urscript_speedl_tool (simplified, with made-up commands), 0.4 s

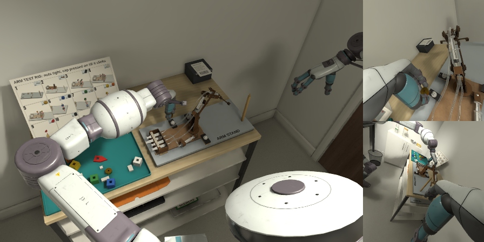R 605 792 903, -1 100 0, -100 -1 -1, 119, tips 21 -14 152, 30 130 154, 6 130 155. L -21 909 857, 4 100 0, -10 0 -100, 16, tips 21 -38 153, 34 -76 154, 9 -73 154. Base. Camera 1015, 3 75 67, 100 -4 0

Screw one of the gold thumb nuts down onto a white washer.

right: speedl(in_tool([0.000, 0.000, 0.000, 0.00, 0.00, 0.00]), a=5)
right: rq_move(0)
right: set_thumb([0.000, 0.000, 0.000])
right: set_index([0.000, 0.000, 0.000])
right: set_middle([0.000, 0.000, 0.000])
left: speedl(in_tool([0.028, -0.008, 0.009, 0.02, -0.01, -0.07]), a=5)
left: rq_move(252)
left: set_thumb([0.000, 0.000, 0.000])
left: set_index([0.000, 0.000, 0.000])
left: set_middle([0.000, 0.000, 0.000])
set_base([0.000, 0.000, 0.000])
